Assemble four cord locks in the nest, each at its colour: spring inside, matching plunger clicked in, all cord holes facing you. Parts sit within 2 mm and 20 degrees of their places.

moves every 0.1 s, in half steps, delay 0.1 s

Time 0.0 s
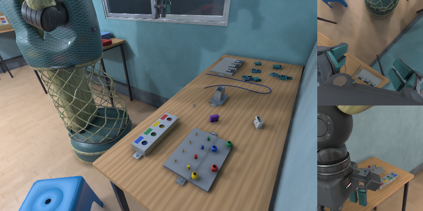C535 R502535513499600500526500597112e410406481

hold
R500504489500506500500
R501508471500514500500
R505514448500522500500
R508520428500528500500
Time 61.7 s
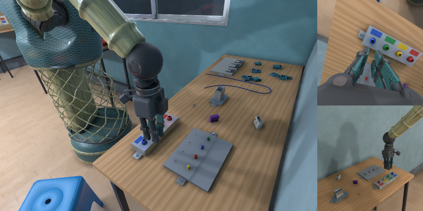C535 R488595349499600500545501589018e410457398

R582496478500462500500e533558487
R587500476500462500500e545564495
R588502478499464498500e549566500
R582508480499464498500e548570500
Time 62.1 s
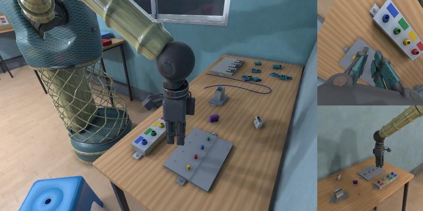C535 R506594344498600500518500598018e418469396

R572514482499462498500
R557526486499466498500
R542534492499474498500
R525536497499484498500
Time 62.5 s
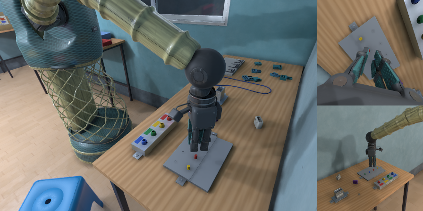C535 R520599340498600500492499600018e428485396

R511534500
R503520501
hold
hold
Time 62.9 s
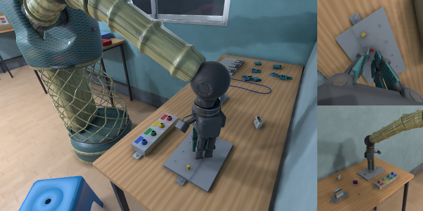C535 R522605339499600500487499599018e432492397

hold
R500506500498498501500
R500512500
R499512503500500500500
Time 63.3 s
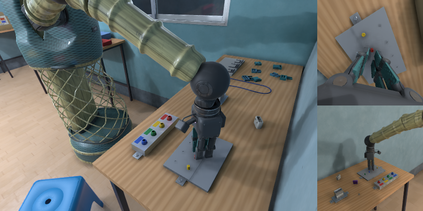C535 R522605339499600500486500599018e432492397

R499508503
R499504503
R501502502
R501500502500500500482
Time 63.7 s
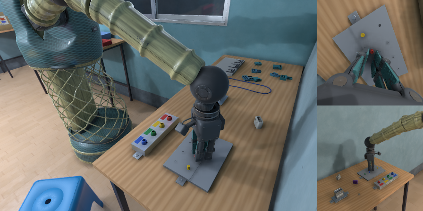C535 R522607340499600500486500599018e432494397

R500498500
hold
hold
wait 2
R499482503
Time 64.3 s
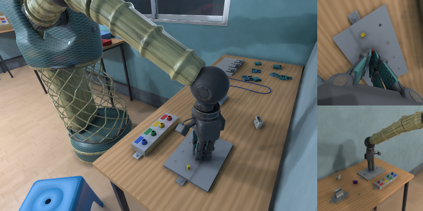C535 R522608339499600500486500599007e432494397

R499464503500502500500
R497454508500510500500
R491456516500522500500
R487464527500530500500
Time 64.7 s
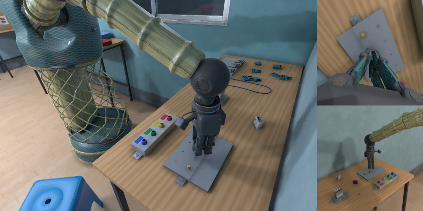C535 R522602340499600500490500599007e431489397

R484474536500534500500
R478482548501536502500
R475490555501538502500
R473494561500538500500e488444518
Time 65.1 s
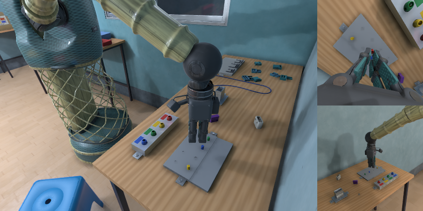C535 R519596347499600500515500599007e428477400

R473496561500536500500
R472498559501536502500
R472500559501536502500
R471500561500536500500
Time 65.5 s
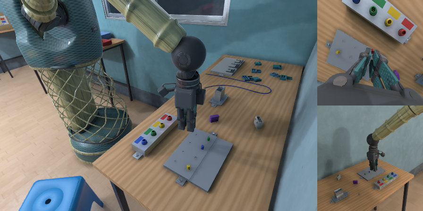C535 R513595360499600499542501591007e427465405

R470498559500536500500
R471500557501538502500
R475504551501536502500
R480508541501532502500
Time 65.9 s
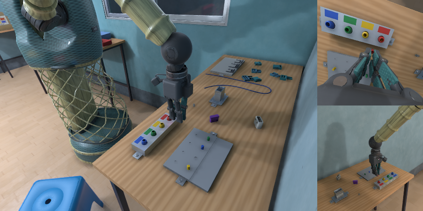C535 R506596373499600499566501576007e428455413

R485508528500526500500
R491510516500516500500
R497510508
R497506503502502499500
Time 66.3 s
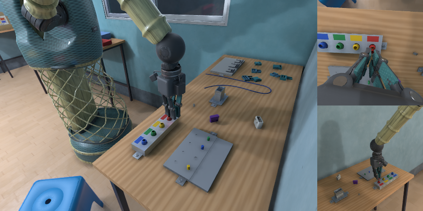C535 R503597379499600499579501562007e430452418

hold
R501498502500500500500
hold
R501500502
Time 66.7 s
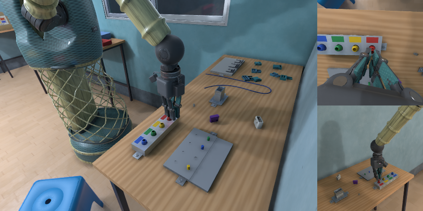C535 R503598379499600500579501561007e430452418

R498506501
R498510501
R501510502
R501506502
